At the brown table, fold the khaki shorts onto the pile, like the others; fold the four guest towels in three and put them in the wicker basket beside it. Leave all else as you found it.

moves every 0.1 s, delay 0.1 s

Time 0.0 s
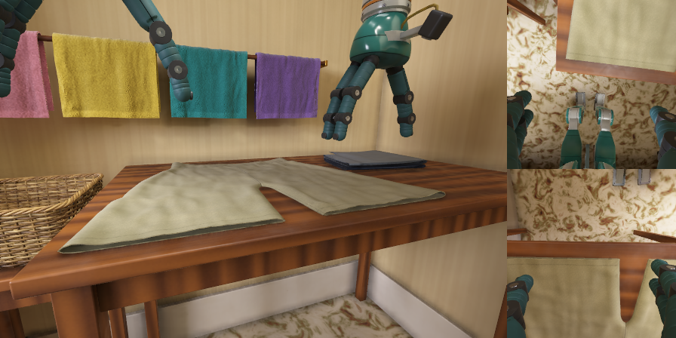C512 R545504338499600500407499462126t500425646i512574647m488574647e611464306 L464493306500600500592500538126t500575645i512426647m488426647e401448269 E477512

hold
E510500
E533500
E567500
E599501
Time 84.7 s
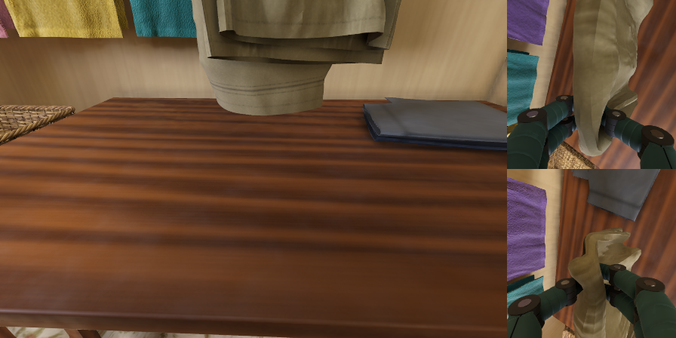C530 R534463339496589545518545413003t500488643i512508645m488508645e599439279 L493463330502588547522545414003t500510642i512490646m488491646e420429303 E508530

hold
Rt500520490i500483492
hold
hold
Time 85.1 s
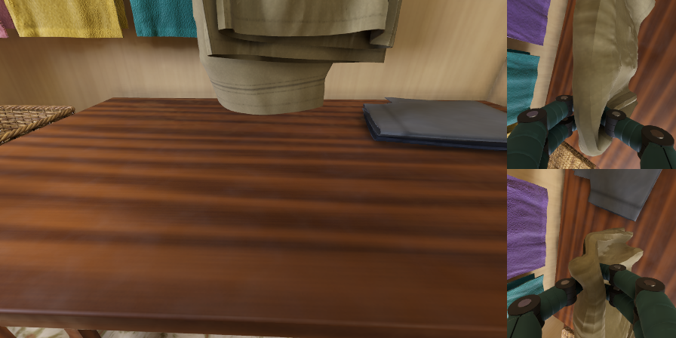C530 R534463339496589545519545413003t500488643i512508645m488507645e598438279 L493462330502588547522546414003t500510642i512490646m488491646e420429303 E508530

B500497502
Rm500484492 B500492505
R502500500 B500485508
B500479511
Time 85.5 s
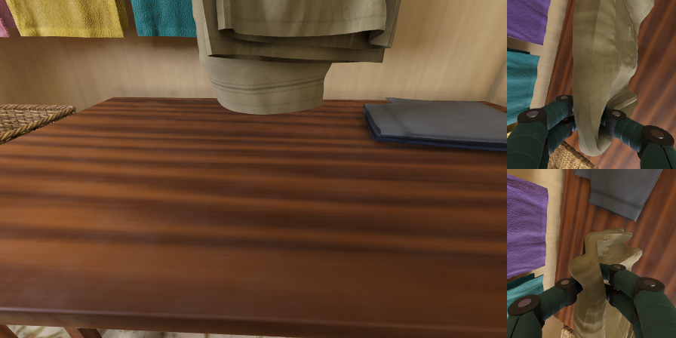C530 R534462339496589545519545413003t500488643i512508645m488507645e599438279 L493463330502588547522546414003t500510642i512490646m488491646e420429303 E508530

B501474514
B501471516
B501468517
B501466518
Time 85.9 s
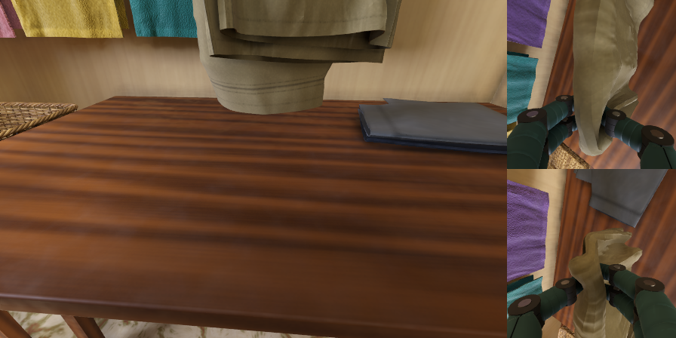C530 R535463339496589546519545413003t500488643i512508645m488507645e600438280 L493462330502588547522546414003t500510642i512490646m488491646e421429302 E508530

B501464519
B501465519
B501466519
B500469517
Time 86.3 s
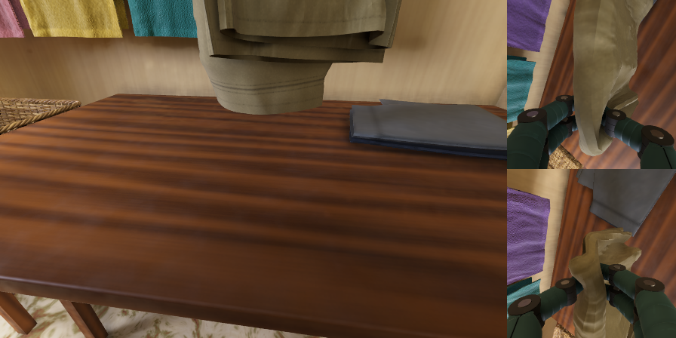C530 R535463339496589546519545413003t500488643i512508645m488507645e598438279 L493462330502588547522546414003t500510642i512490646m488491646e420429303 E508530

B500473515
B501477513
B501482510
R499500501 B500488507
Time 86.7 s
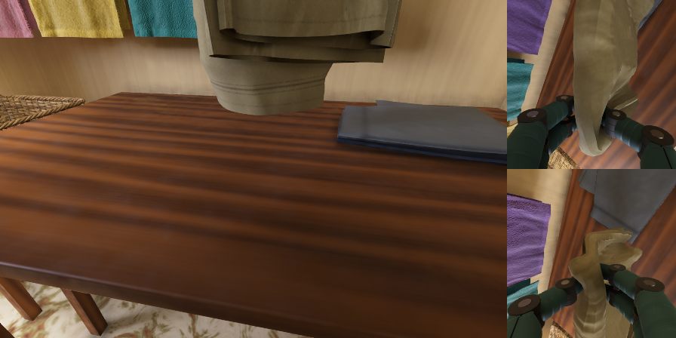C530 R535463339496589546519545413003t500488643i512508645m488507645e598439280 L493462330502588547522546414003t500510642i512490646m488491646e420429303 E508530

B500494503
hold
hold
hold
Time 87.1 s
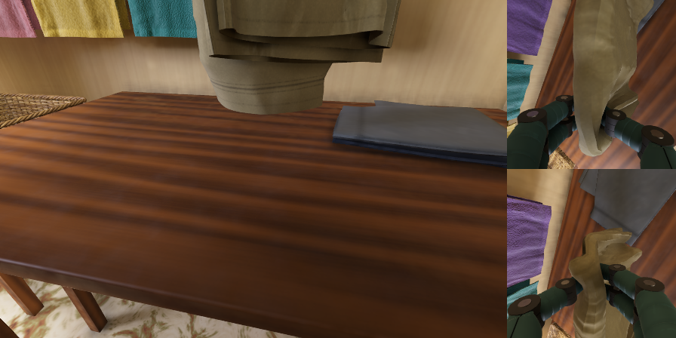C530 R534463339496589546519545413003t500488643i512508645m488507645e598438279 L493462330502588547522546414003t500511643i512490646m488491646e420429303 E508530

hold
hold
hold
E496498
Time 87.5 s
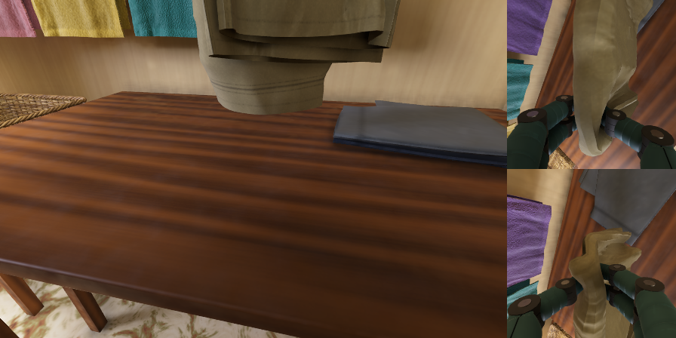C530 R534463339496589546519545413003t500488643i512508645m488507645e598438279 L493462330502588547522546414003t500511643i512490646m488491646e420429303 E508530

E476486
E446469
E419453
E409447
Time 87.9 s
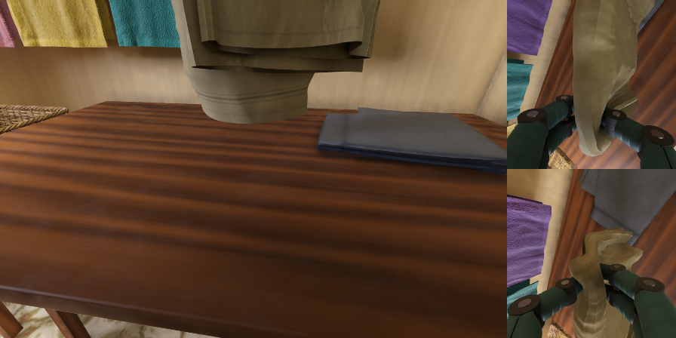C527 R525464341492589545526545415003t500488643i512508645m488507645e594440287 L485464329498588547529546416003t500510643i512490646m488491646e414430296 E503527

E422455
E451472
hold
hold
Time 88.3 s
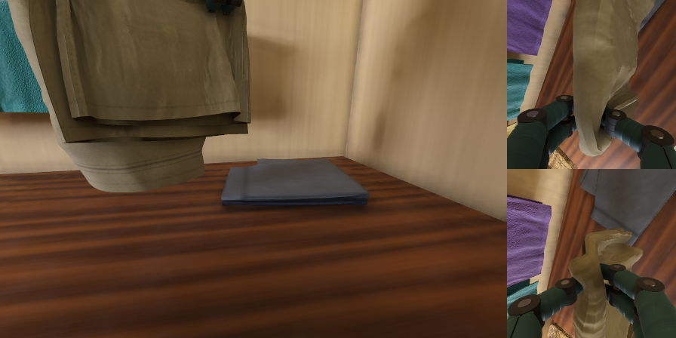C516 R485468343478589540553545429003t500488643i512508645m488507645e568444315 L451468318482588544556546430003t500510643i512490646m488491646e395435263 E484516

hold
hold
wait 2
R501500504501499500500 L502500502501499499500
R502500509501497500500 L505500505501497498500
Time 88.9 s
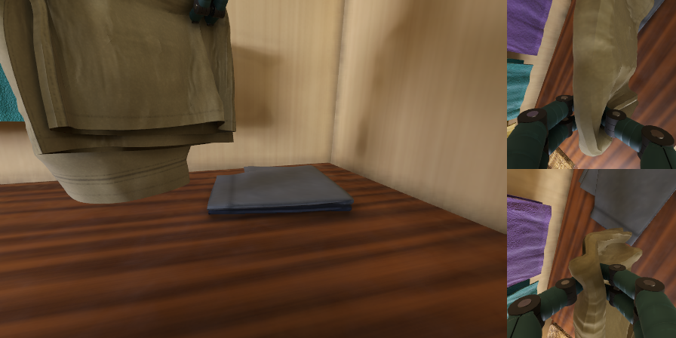C515 R481469342476589539555545430003t500488643i512508645m488507645e565445317 L448469317481588543558546432003t500511643i512490646m488491646e394435259 E482515

R502500513501496499500 L507500507502496497500
R503500514501496499500 L508499508502496497500
R503500516502495499500 L508499508502495497500
R503500518503494500500 L510499509503494496500
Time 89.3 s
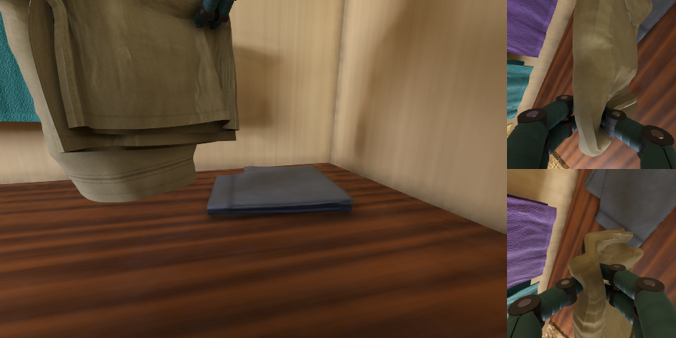C515 R482469347475589539559546434003t500488643i512508645m488507645e566446317 L451469319482588544563545436003t500511643i512490646m488491646e396436261 E482515

R503500519503494500500 L511499511503494495500
R503499520503494499500 L511499512503494495500
R503499521503494499500 L512500512503494495500
R503500521503494499500 L512500512504493495500
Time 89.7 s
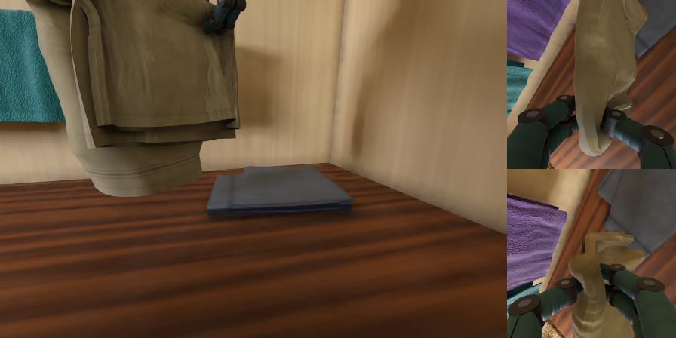C515 R483469355472587540565548441003t500488643i512508645m488507645e567447318 L456469324484587546571543444003t500511643i512490646m488491646e400436265 E482515

R503500520504494499500 L512499512504493495500
R502500520504493498500 L512499512503493495500
R502500519504493498500 L511499512503493494500
R502500518504494498500 L511500512503494494500
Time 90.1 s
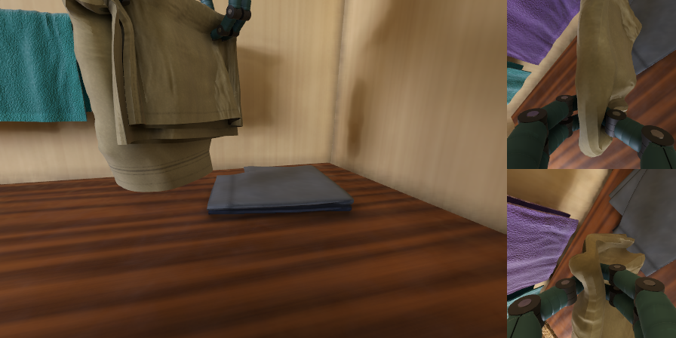C515 R484469364470586541572549450003t500488643i512508645m488507645e567448318 L461469329485586549579540454003t500511643i512491646m488491646e405436268 E482515

R502500517504494498500 L510500511503494495500
R501500517503494498500 L511500511502493495500
R501501517503493497500 L511500512502493494500
R501501518504492497500 L511500513503493494500
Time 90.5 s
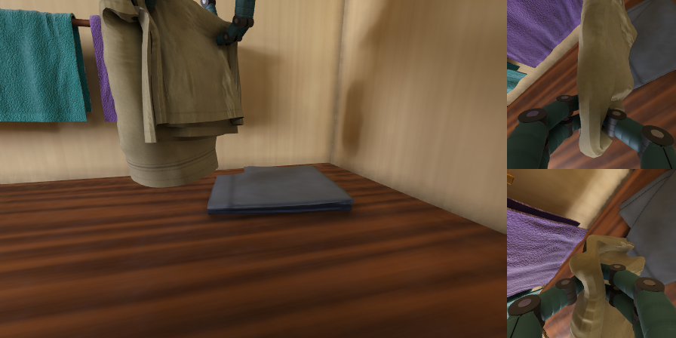C515 R485469371469585543577549459003t500488643i512508645m488507645e566449318 L465469334487586550585535462003t500511643i512491646m488491646e409437271 E482515

R501501519505492497500 L511501513503492494500
R501502519505492496500 L512501513503492493500
R501503518505492496500 L512501513503492493500
R500502518505492496500 L512502514503491493500t500481490
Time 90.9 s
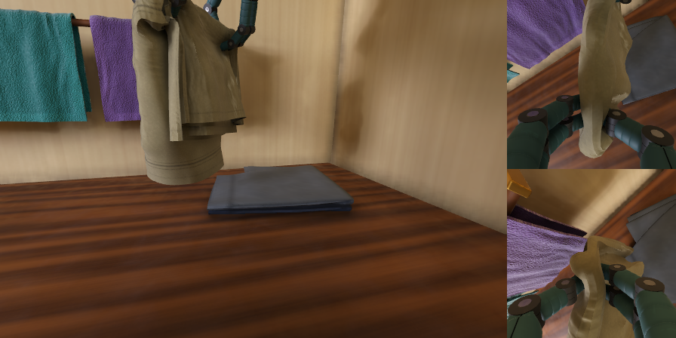C515 R485470380468584544584547472003t500488643i512508646m488507645e563450319 L471470341489585552593527475003t500511643i512491646m488491645e414439274 E482515

R501502518505492496500 L512502514503491493500
R500502518505492496500 L512502514502492493500
R500503516505492496500 L511502513502492494500
R500502515505493496500 L510502512503492494500
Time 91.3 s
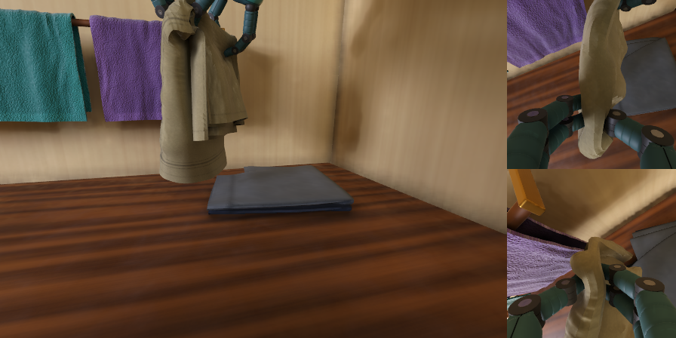C515 R485471388467583545589543486003t500488643i512508646m488507645e560450319 L476471347491584553598518488003t500511643i512491646m488491645e420440277 E482515

R501502514505493496500 L510501512503493494500
R500502513504494496500 L510501511502494494500
R500502512504495497500 L508501510502494495500
R500502510503495497500 L507501509502495496500
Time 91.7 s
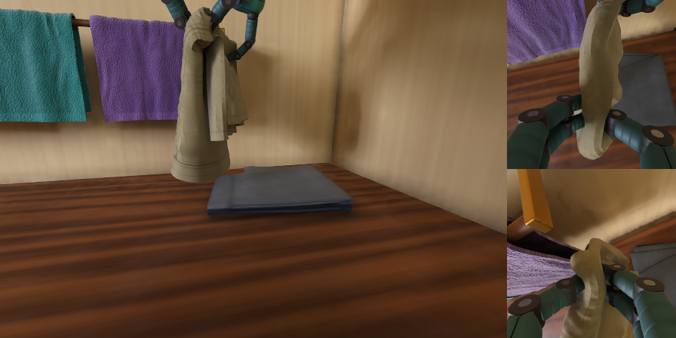C515 R485472394467582547593538498003t500488643i512508646m488507645e556450319 L480472352492583555600510499003t500511643i512491646m488491645e425442279 E482515

R500502508503496498500 L506500507501496496500
R499500507502497498500 L505500505501497497500
R500500504501498499500 L503499502
hold
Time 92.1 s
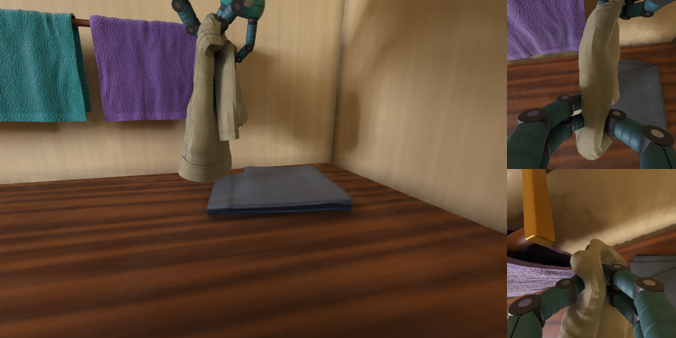C515 R485472398467581548594534505003t500488643i512508646m488507645e554451319 L483473356493583555600504506003t500511643i512491646m488491645e429443281 E482515

hold
hold
hold
hold
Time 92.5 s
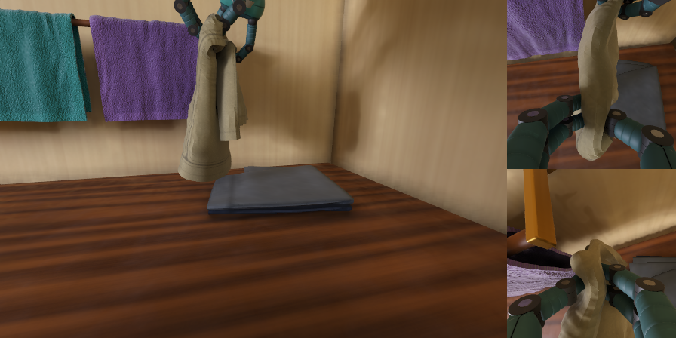C515 R485472398467581548594534506003t500488643i512508646m488507645e554451319 L483473356493583556600504506003t500511643i512491646m488491645e429443281 E482515

hold
hold
hold
hold
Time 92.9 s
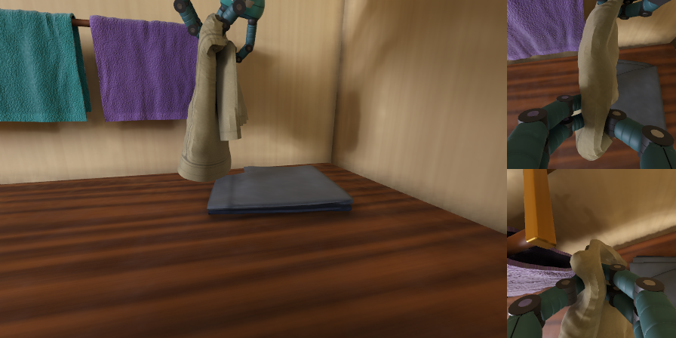C515 R485472398467581548594534506003t500488643i512508646m488507645e554451319 L483473356493583556600504506003t500511643i512491646m488491645e429443281 E482515

hold
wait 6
L500500500
R500503501 L500502500
R500506501 L500504499
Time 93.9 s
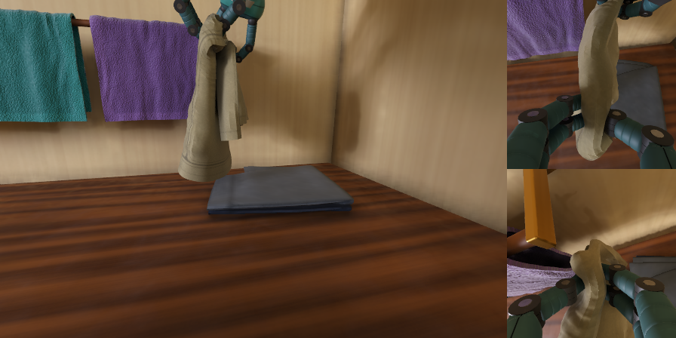C515 R485472398467581548594535506003t500488643i512508646m488507645e554451319 L483473356493583556600504506003t500511643i512491646m488491645e429443281 E482515

R500508500 L501506499
R500508500 L501508499
R501510501 L501509499
R501510501 L501509499
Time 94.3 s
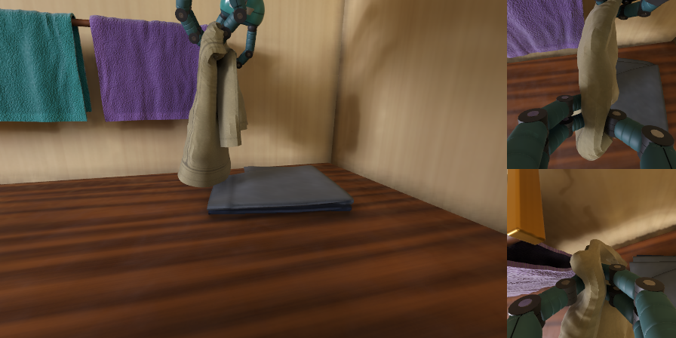C515 R485476398467581548594535506003t500488643i512508646m488507645e555452320 L483476356493583556600504506003t500511643i512491646m488491645e429444281 E482515

R501509501 L501508500
R501508501 L503507499
R504508501500500499500 L505507499501500499500
R506507501 L508507500
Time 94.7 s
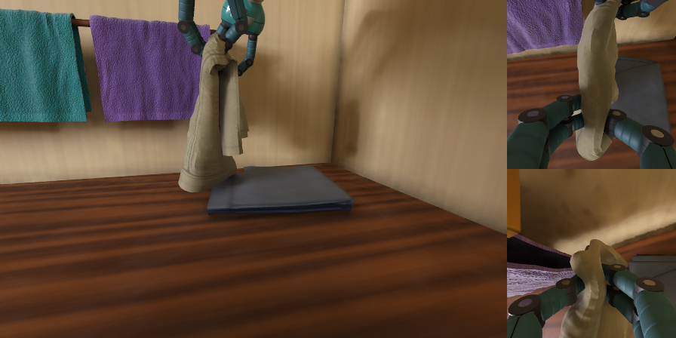C515 R486480398467581548594534506003t500488643i512508646m488507645e556454320 L484480356493583556600504506003t500511643i512491646m488492645e428446281 E482515

R509507501500500498500 L510506500
R510507501 L513506500501500499500
R512506501499500498500 L515506500
R513506501499499498500 L515507500502500499500
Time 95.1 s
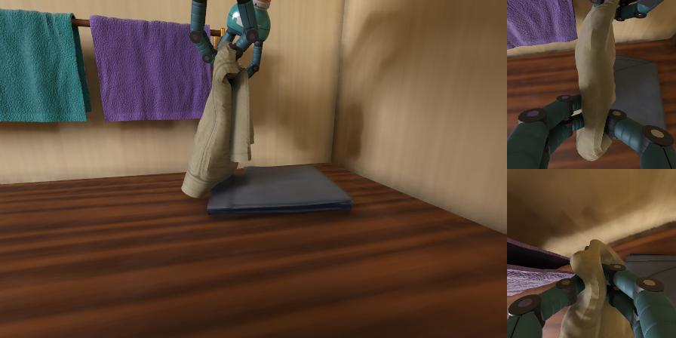C515 R489483399469582548594532506003t500488643i512508646m488507645e559456320 L489483356494582557600503506003t500511643i512491646m488492645e431448282 E482515

R513507501499499498500 L515506500
R512508501499500498500 L515507500
R512508501 L514508501501500500500
R511509501499500499500 L513509500502500500500
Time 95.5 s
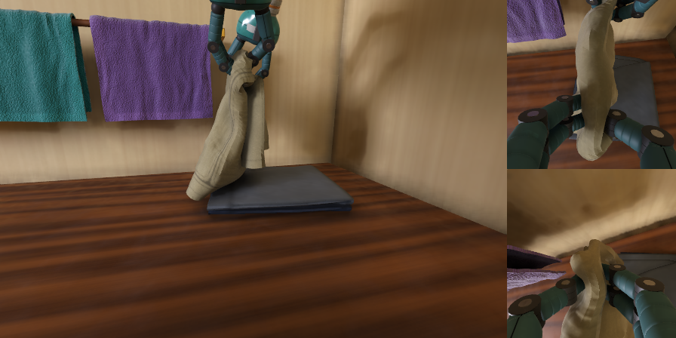C515 R495486399471584546595529506003t500488643i512508646m488507645e562457320 L495486357495581558600502506003t500511643i512491646m488492645e435449283 E482515

R511510501499499498500 L512510500
R512512501 L513511500
R513514501500500498500 L513513501501500500500
R512514501499500498500 L514514501502500500500
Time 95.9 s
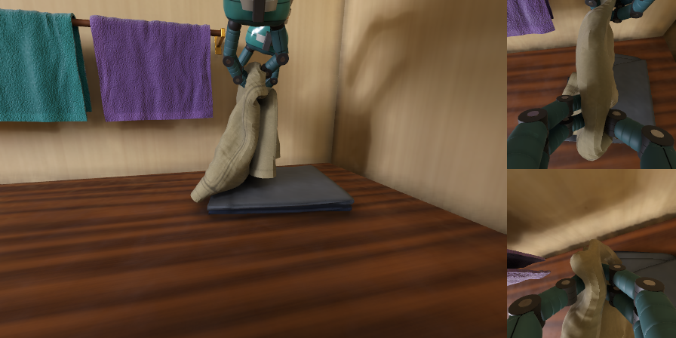C515 R500491399473585545596528506003t500488643i512508646m488507645e566459320 L501491357495580559600502506003t500511643i512491646m488492645e440451284 E482515

R512514501 L513514500
R511513501499500499500 L513513500501500499500
R511513501 L511512500
R509512501500500499500 L510511500501500500500
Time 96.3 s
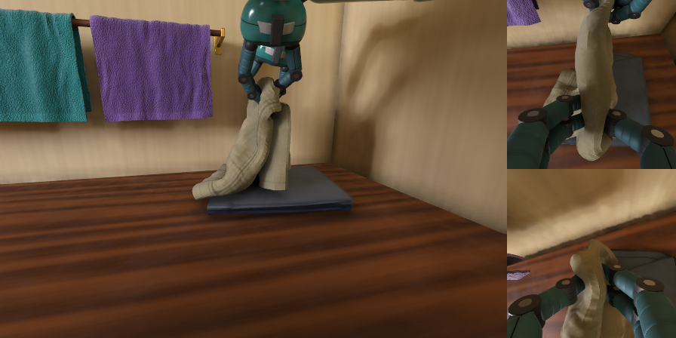C515 R505496400474586544596526506002t500488643i512508646m488507645e569461320 L506496358495580560600502507003t500511643i512491646m488492645e444455285 E482515

R507509501500500498500 L508509500
R506507501 L507507500
hold
hold
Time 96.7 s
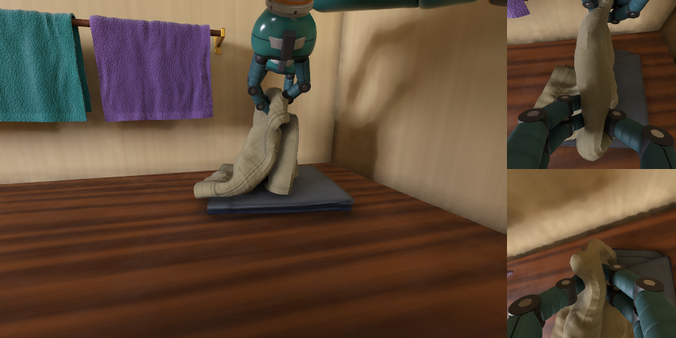C515 R508501400476587543597524505002t500488643i512508646m488507645e572463320 L510501358495579561600502507003t500511643i512491646m488492645e447457286 E482515

hold
hold
hold
R500500500
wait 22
R503501500500499500500 L504501500501500500500
R507502501499499499500 L507502500
